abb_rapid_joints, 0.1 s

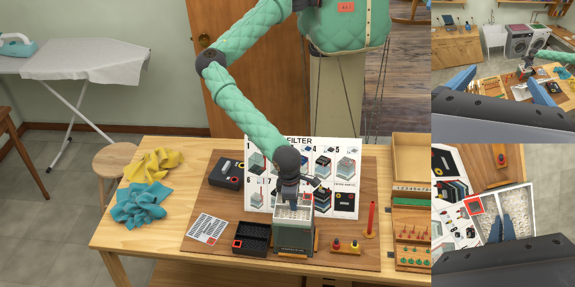R joints 83 47 -95 76 -89 75 -46, 925 -391 195, 2 7 -100, 97 -26 0, 6. L joints 66 39 -26 133 -119 90 26, 665 133 705, 75 -51 -43, -61 -78 -14, 110. Torso joints 813. Base. Camera 1973 -524 1394, -76 -6 -64, 3 99 -14
T_ROB_R: MoveAbsJ [83.1,46.8,-95.4,75.7,-89.3,75.4,-46.4], vmax, fine, tool0;
T_ROB_R: g_MoveTo 5.6;
T_ROB_L: MoveAbsJ [66.5,38.7,-25.7,132.9,-118.6,89.8,26.0], vmax, fine, tool0;
T_ROB_L: g_MoveTo 110.0;
Set_torso [812.9];
Set_base [0.0,0.0,0.0];

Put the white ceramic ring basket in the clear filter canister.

T_ROB_R: MoveAbsJ [82.9,46.7,-95.5,75.4,-89.4,75.2,-46.6], vmax, fine, tool0;
T_ROB_R: g_MoveTo 0.5;
Set_base [0.0,0.1,0.0];
